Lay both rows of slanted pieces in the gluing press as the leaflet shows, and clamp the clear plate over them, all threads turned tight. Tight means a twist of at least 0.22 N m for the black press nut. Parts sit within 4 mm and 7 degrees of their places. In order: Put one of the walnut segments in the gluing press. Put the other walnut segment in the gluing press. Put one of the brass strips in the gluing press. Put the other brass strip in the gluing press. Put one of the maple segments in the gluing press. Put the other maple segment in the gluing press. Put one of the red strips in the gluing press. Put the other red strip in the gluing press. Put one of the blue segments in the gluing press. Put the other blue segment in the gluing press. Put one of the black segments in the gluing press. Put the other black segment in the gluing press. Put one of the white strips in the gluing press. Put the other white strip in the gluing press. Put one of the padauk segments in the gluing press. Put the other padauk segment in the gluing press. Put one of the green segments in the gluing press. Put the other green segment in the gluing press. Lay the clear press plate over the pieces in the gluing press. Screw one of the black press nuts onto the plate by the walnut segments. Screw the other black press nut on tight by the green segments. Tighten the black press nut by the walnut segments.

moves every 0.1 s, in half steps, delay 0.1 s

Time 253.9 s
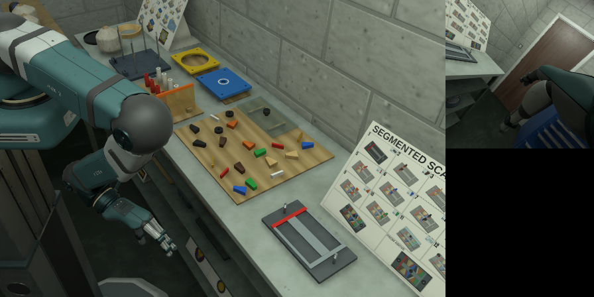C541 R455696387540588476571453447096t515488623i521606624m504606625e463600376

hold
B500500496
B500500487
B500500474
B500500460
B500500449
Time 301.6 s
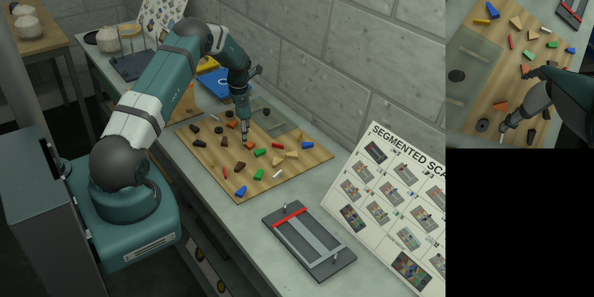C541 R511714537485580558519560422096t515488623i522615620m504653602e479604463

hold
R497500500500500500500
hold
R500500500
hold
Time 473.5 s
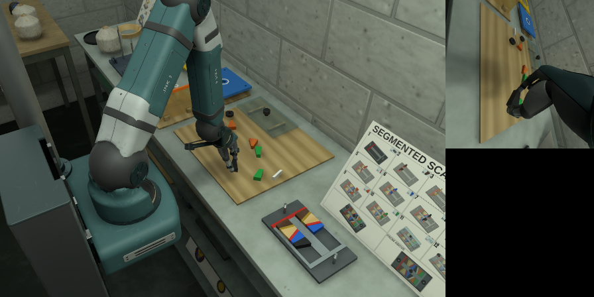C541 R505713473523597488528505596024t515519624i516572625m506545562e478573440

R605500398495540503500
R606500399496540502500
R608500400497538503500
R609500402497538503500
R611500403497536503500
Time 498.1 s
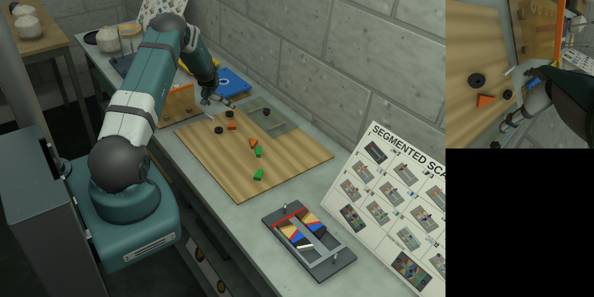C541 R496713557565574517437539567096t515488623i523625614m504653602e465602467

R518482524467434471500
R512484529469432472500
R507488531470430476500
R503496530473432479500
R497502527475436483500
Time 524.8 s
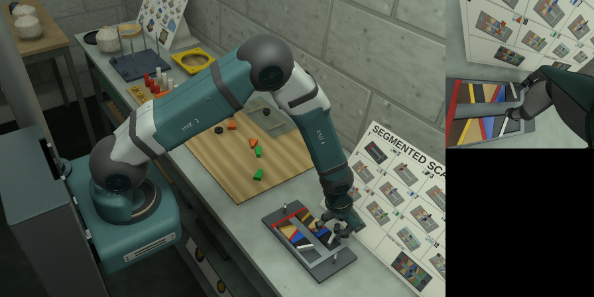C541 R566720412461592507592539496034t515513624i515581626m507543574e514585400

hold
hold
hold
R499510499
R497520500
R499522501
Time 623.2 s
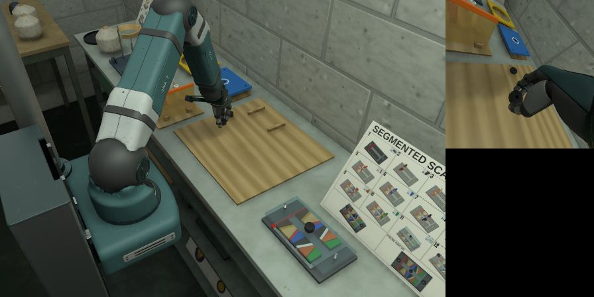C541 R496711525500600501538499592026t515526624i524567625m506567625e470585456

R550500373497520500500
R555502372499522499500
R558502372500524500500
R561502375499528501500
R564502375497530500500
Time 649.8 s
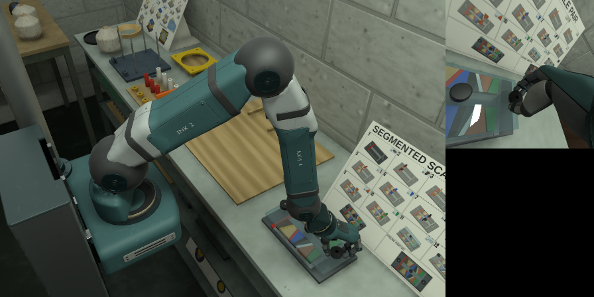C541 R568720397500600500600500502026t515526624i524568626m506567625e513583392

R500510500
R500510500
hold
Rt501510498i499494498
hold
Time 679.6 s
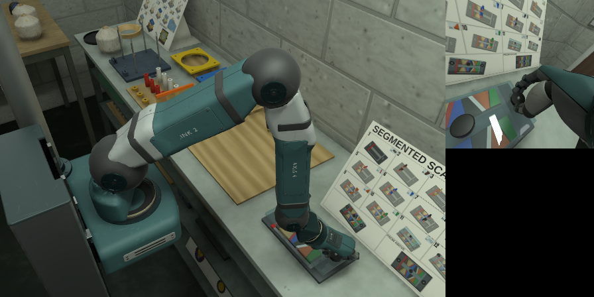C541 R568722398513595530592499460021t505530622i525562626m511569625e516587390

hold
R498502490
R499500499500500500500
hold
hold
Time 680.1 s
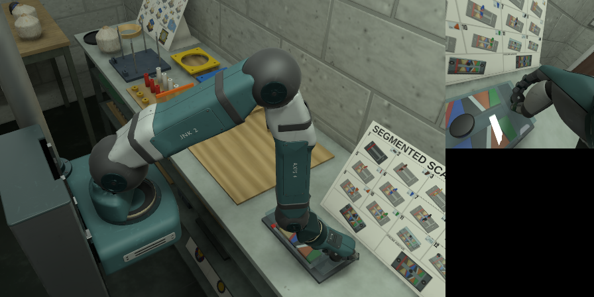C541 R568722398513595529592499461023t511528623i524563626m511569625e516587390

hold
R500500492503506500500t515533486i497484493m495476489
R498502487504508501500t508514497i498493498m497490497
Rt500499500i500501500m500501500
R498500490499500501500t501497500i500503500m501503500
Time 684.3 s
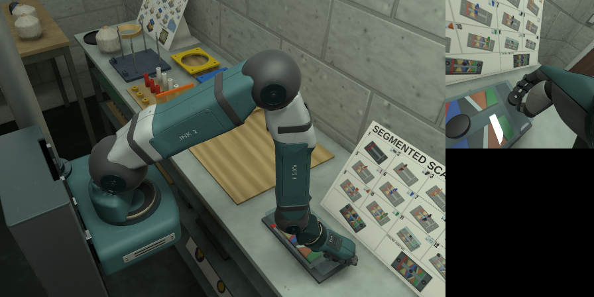C541 R567722396514594530591500458015t501535620i524566626m505564624e516587389

R500500503t517527489i497482493m500485493
R500500503
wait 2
Rt516526490
Rt515520494i497487495m500489495
Rt512503501i498497499m501499499
R500502506494494500500t512488504i499506500m501508501
R503500508473466506500t512485504i499508500m501510501
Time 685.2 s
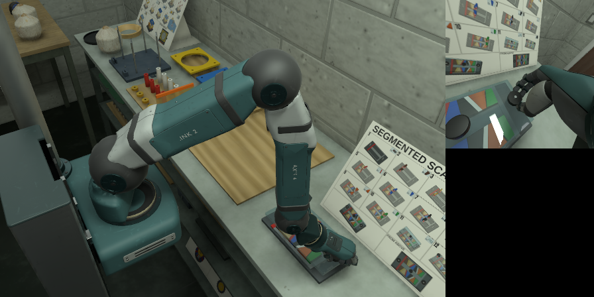C541 R567722396514594531591501458015t501535621i525566625m506564624e516587389

R506500511452436511500t515483503i499507500m500509501
R505498512443422510500t511489501
R501498511442420502500t504497500i500501500m500501500
R498500509443420492500t500501500i500499500m500499500
R496502510445426486500t498503500
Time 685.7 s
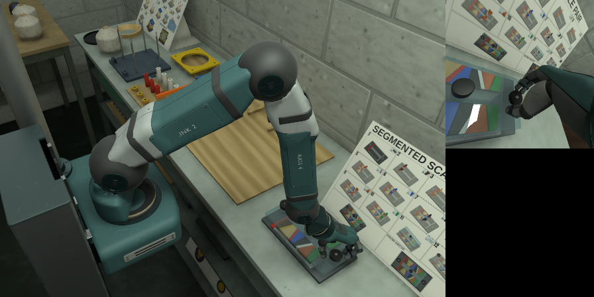C541 R567722397501600494599499511042t518517624i524574625m506575625e515585392

R496500507467454489500t498502500
R497502503487484496500
hold
R500502500500500500500
Ri501500500
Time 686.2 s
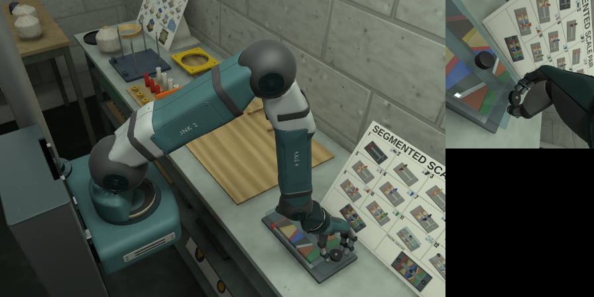C541 R567722397515594471589500546038t515520624i523573625m506574625e515585394

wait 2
Rt500512500i500489500m500488500
hold
R499502501t500511500i500488500m500489500
Rt501509497i499497499m500497498
Rt503525490i498491496m499491494
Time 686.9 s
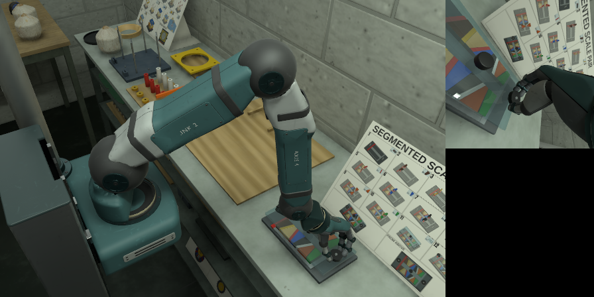C541 R568722397516594471589500546026t515525626i524566626m507566627e515585395

R499504499503504503500t505539482i497484493m499485491
R500502497513518506500i498482493m499483491
R503500497523532510500t506539483i498480494m499481492
R504498496528538511500
R503498494529542510500t509539482
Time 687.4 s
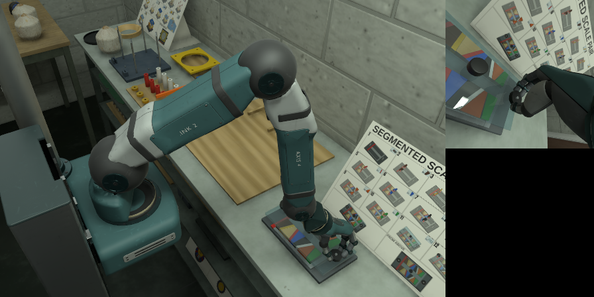C541 R567722397507598480595500532023t511528624i524566625m505565624e515585394

R501500493530542505500t511539482
R501500493527542503500
R501500490528542501500t516539482
R499500489527542500500
R498500490528542498500t521538482m501480491
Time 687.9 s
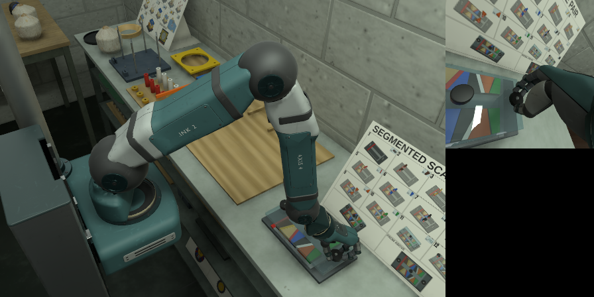C541 R568722397501600506600500494020t503529622i525563625m505567625e515585392

R497502489528542496500
R497502489531542493500t525537483i496484493m499478491
R495502490529540491500
R495504490519526493500t529535484i495483493m497476490
Rt530534484i495480491m500478490
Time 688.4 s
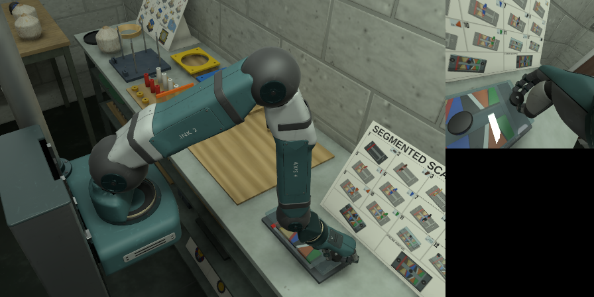C541 R567722397512595529592500461017t500534620i526565625m504567625e516587390

Rt516532486i495482493m501481492
hold
hold
R500500500500500500500
hold
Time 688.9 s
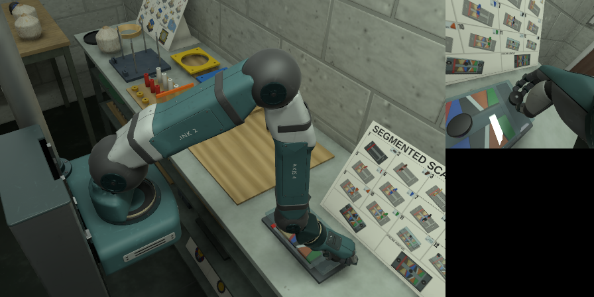C541 R567722397514594530591500459017t502534621i526566626m504566625e516587389

hold
Rt514532486
Rt509520494i497488496m501489496
R501502499503502500500t502503499i499498499m500498499
R501502499503504500500t500498500i500502500m500502500
Rt500496500i500504500m500504500
R501500501490488502500t503491501i500507500m500508500
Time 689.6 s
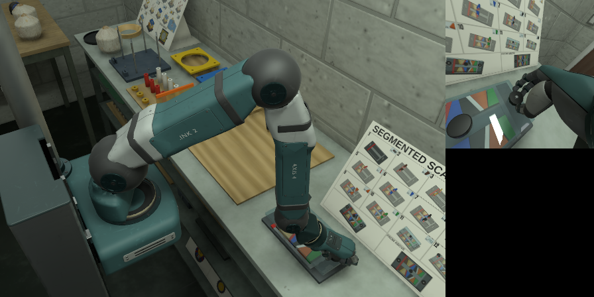C541 R567722397514594530591500458021t501532621i527567626m504567625e516587389

R505500507465456509500t509488503i499507500m501510501
R506498508448432513500t511490503i498505500m502504501
R503496508444422506500t509495502i498501500m502499500
R499498510443420498500t506499501m501497500
R496500510443420489500
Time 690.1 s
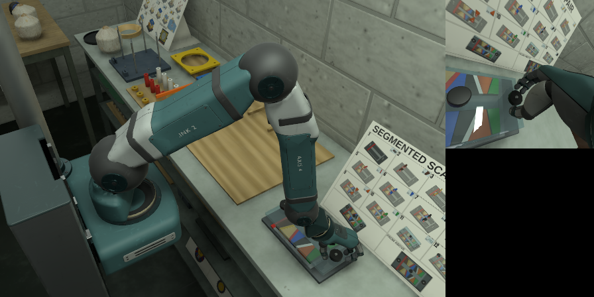C541 R567722397501600501600499501040t511520624i525575626m506575625e515585391

R496502510453434487500i499499500
R497502506473464492500
hold
Rt501500500
hold
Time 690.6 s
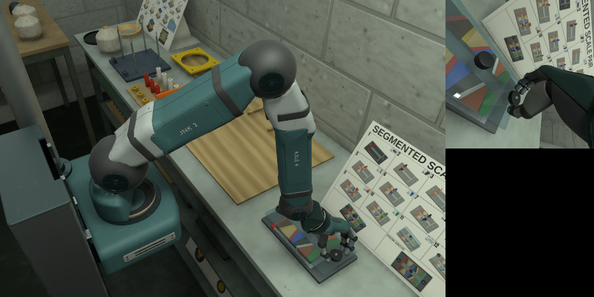C541 R568722397515594471589500546039t514520624i523574626m506573625e515585394

hold
Ri501499500
hold
Ri501499499
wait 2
R493472507500498500500t500497500i500504500m500504500
R486446522500496500500
R463450556500486500500t500497500
R441470590500478500500
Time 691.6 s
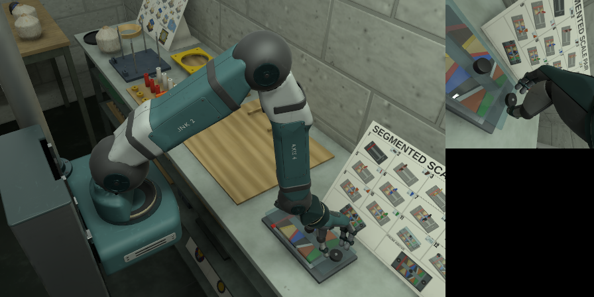C541 R566716399516594471588500547043t515518624i524576625m506576625e511580396

R431488610501472501500
R424498618500468503500
R426502616501466501500
R428506610501468501500
R444520590501474501500
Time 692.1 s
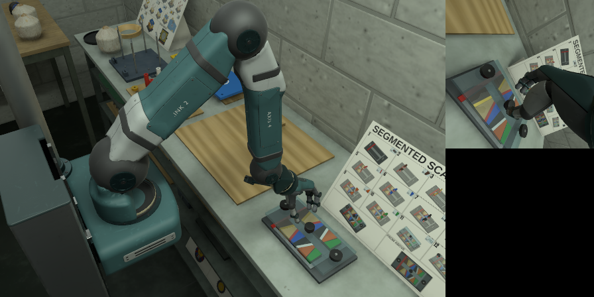C541 R548713426522594476573500569045t515517624i524577625m506577625e503575411

R461530562501482501500
R479522535
hold
hold
hold
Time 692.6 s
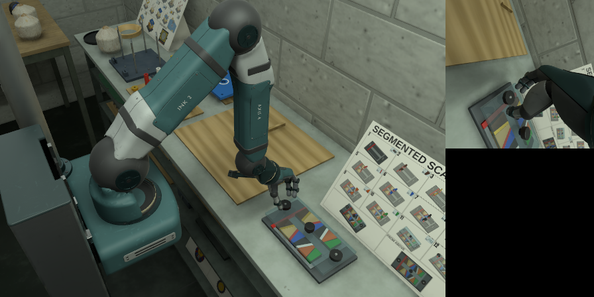C541 R540717440525595480563500578046t515517624i524577625m506577625e502578421

hold
hold
hold
R501512501t500505500i500499501m500498500
R501524501t501516497i499494499m500493498
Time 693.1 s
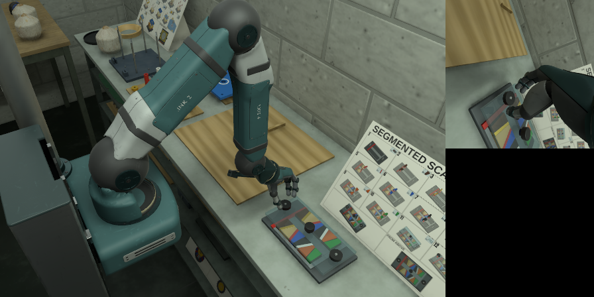C541 R540717440525595480563500578045t515517624i524577625m506577625e502578421

R500526500500498500500t500506499i499498500m500497499
R500520500t501516497i499491499m500491498
R500510500t500493502i500500501m500501501
R501504501500500500500t500492502
R501502501t500490502i501503501
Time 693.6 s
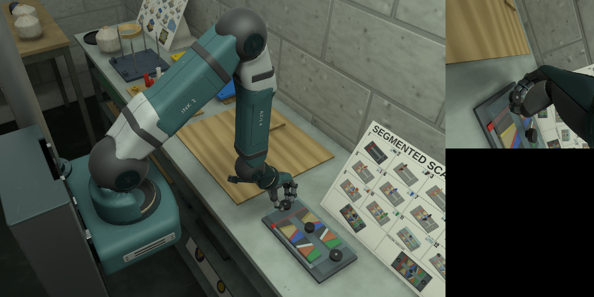C541 R540722441525595480562500578031t515525624i523571625m506571624e505583423

Rt500495500
Rt500500499i501503500
Ri501503500
Ri500503500
Rt500501500i500502500
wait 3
R501502499t500505500i500496500m500495500
R501504499t500511500i500489500m500489500
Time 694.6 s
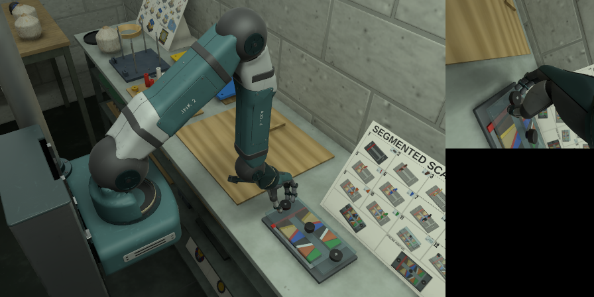C541 R540722441525595480562500578038t515520624i524574625m506573625e505583423

Rt500511500i500489500m500488500
Rt500501500i500488500m500495500
Rt501508498i499498499m500497498
R501506496500502503500t502524492i498494497m500490495
R503506494508516509500t504538484i497487494m499484491
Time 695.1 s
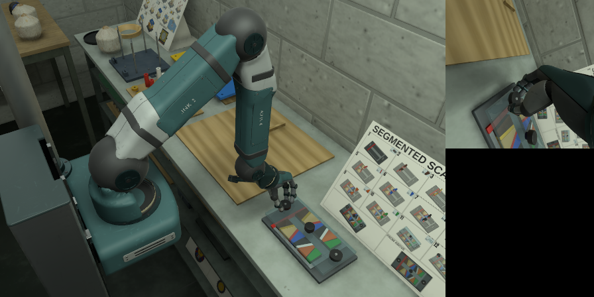C541 R540722441525595480562499578028t515524625i525567626m506566626e505583423

R505504494515532519500t505540482i498484494m499481491
R507502495521540521500i498484495m499480491
R507502495522542520500t508538483
R505500494522540517500
R507500493522540514500t512537483
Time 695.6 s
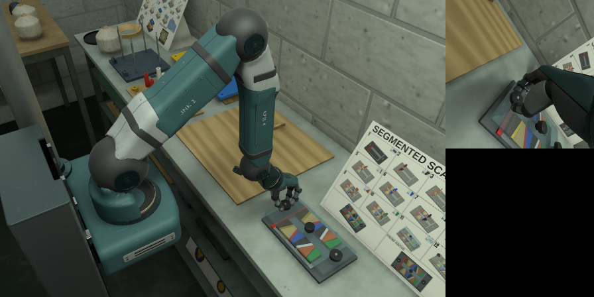C541 R540723441507599490581500559023t510528623i524566624m505566624e506582421

R505502491525542511500
R505502491526542510500t516537483
R504502490527542508500
R504502490529542507500t519537484m500479491
R501504490532542507500t521536483m499478490
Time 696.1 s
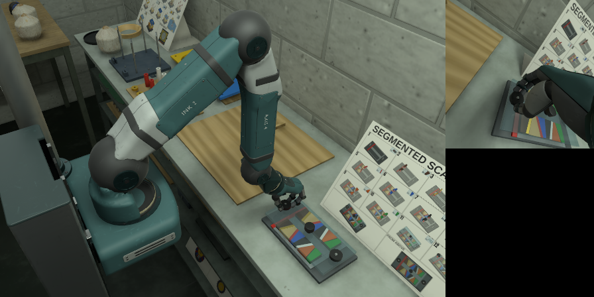C541 R540722441497599513597499526021t504530622i524564624m506567625e507583419

R501504490530540505500t523536483i497486495
R501504490520526502500t525536483m498476489
R503504494507512501500
Rt522536483i496483494m499478491
Rm496477490
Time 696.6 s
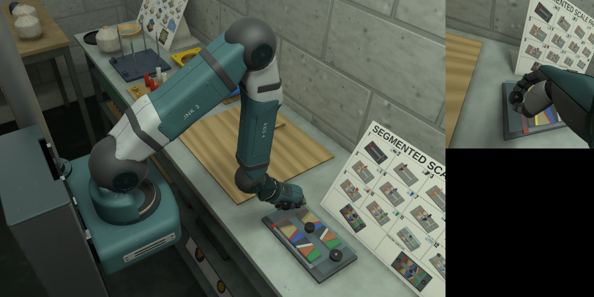C541 R540722440500595532600500501022t508530623i525566625m509567624e509586418

hold
Rt520537482m498478491
R501500501500500500500
hold
Rt518538481m500481491
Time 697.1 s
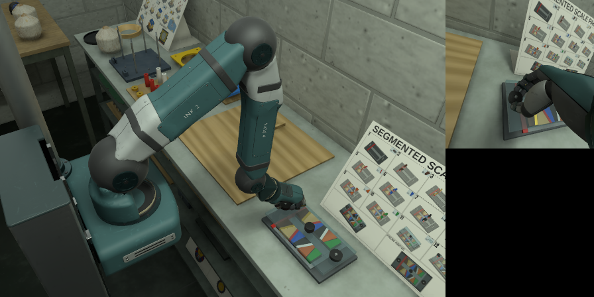C541 R540722440500595532600500501022t512529623i523567625m505565624e509585418

hold
Rt514533485i498484494m501484493
R501502501501504501500t507515496i499493498m501493498
R501504501504504501500t499499500i500501500m500501500
Rt499497500i500503500m499503500
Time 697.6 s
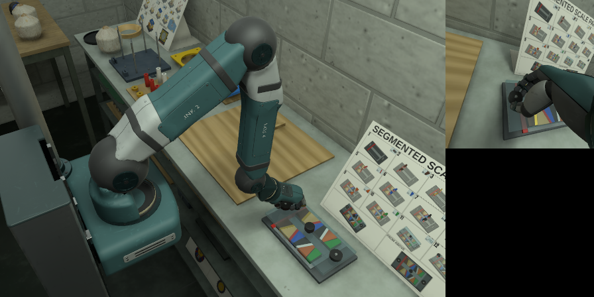C541 R540722440500595532600500501023t512528623i523568625m505565624e509586418

R501504501499500501500t500496499i500505500m499505500
R502502504479474497500t503492500i500508500m500508501
R502500510456442493500t504492500i501504500m501510502
R501500511445424486500t503496501i501501500m502511502
R498500509448420480500m502508502
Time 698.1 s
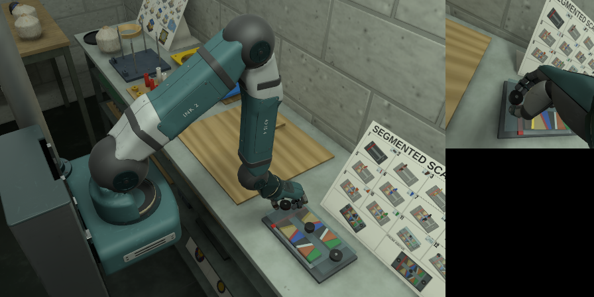C541 R540723440498599517598499521038t513520623i523575625m505572624e508584419

R495500509452420473500t501501501m501499501
R492500506456422466500m501500500
R493504505470448473500t501510499i500496500m500495499
R495504503488478489500t502519497i499491499m500492498
Rt502520495i499491498m499491497
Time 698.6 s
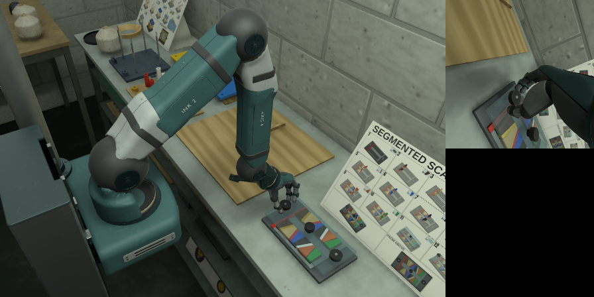C541 R541722440525595480564499577039t515521624i523573625m507577625e506583422

Rt500495501i501502501m500499501
Rt501491501i501505501
Rt501490501i501506501
Rt501495500i501507501
Rt500499500i502507501m500501500
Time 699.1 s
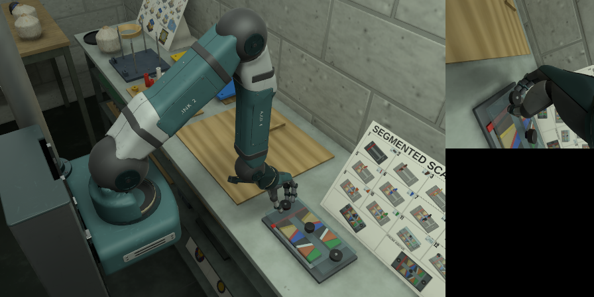C541 R540722441526595480562500579036t515520625i523570625m506573626e505583423

Rt500502500i502507501
Ri502507501
Rt500505500i501500501m500496500
Rt500513500i499489500m500487500
R501504499500500500500i499487500
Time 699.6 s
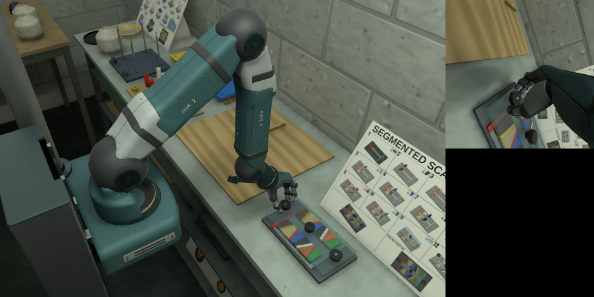C541 R540722441526595480562500579039t515520625i525576626m506573626e505583423

Rt500504500i499486499m500494499
R501506496t501514496i499494498m500495497
R501506496500502503500t503530489i498491496m499487493
R501506496500504503500t505543481i497485494m499481490
R504504496508516509500t506542481m499480490
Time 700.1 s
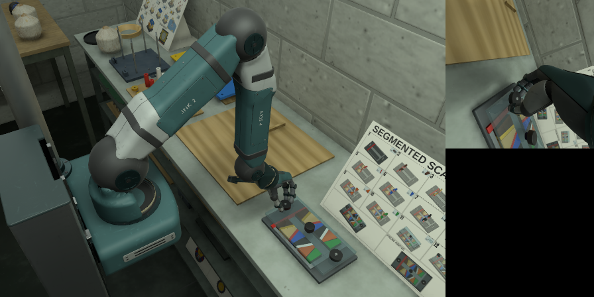C541 R540722441526595480562500579026t514525625i524566625m506566626e505583423

R507502495515530519500i498485496m499479490
R508502494521540521500
R508502494522542520500t509541481m499478490
R507502493522542517500t512541481
R507502493524542516500
